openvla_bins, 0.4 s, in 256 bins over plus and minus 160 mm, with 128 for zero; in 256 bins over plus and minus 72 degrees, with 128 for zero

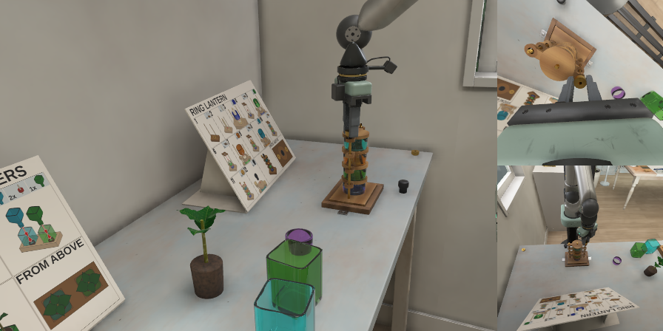R 244 -84 1029, 5 94 34, 17 33 -93, 23. Base. Camera 489, -6 -94 -34

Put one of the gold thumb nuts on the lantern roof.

128 128 128 128 128 127 89 128 128 128
